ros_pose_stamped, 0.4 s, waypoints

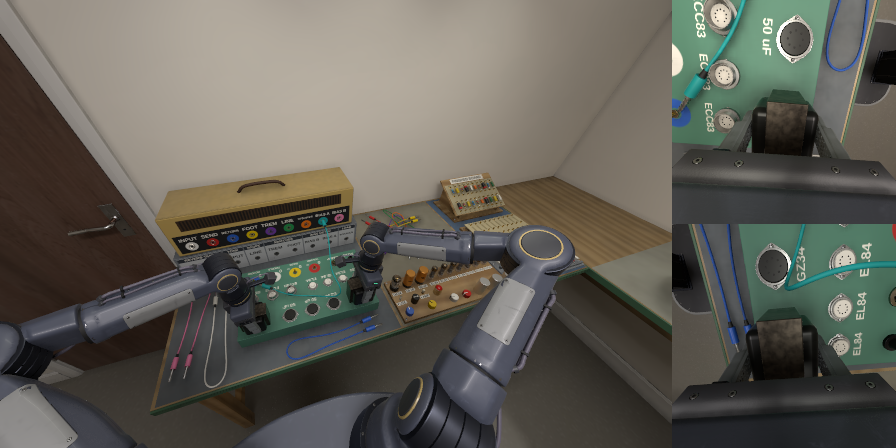R 425 -214 92, 0 11 -99, 100 0 0, 68. L 424 113 91, 0 -10 -99, -100 0 0, 68. Base. Head -16 41. Camera 60 -23 725, 72 -21 -66, -28 -96 0
right_pose: {position: {x: 0.4249, y: -0.2135, z: 0.0924}, orientation: {x: -0.706, y: -0.707, z: -0.039, w: 0.039}}
right_gripper: {position: 0.0679}
left_pose: {position: {x: 0.4245, y: 0.1130, z: 0.0906}, orientation: {x: 0.707, y: -0.706, z: 0.037, w: 0.037}}
left_gripper: {position: 0.0679}
base: {forward: 0.0000, left: 0.0000, turn_left: 0.000}
head: {pan: -0.283, tilt: 0.715}

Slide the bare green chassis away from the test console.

right_pose: {position: {x: 0.4186, y: -0.2141, z: 0.0956}, orientation: {x: -0.706, y: -0.707, z: -0.038, w: 0.038}}
right_gripper: {position: 0.0579}
left_pose: {position: {x: 0.4153, y: 0.1100, z: 0.0958}, orientation: {x: 0.705, y: -0.707, z: 0.039, w: 0.039}}
left_gripper: {position: 0.0580}
base: {forward: 0.0003, left: 0.0001, turn_left: 0.000}
head: {pan: -0.280, tilt: 0.715}
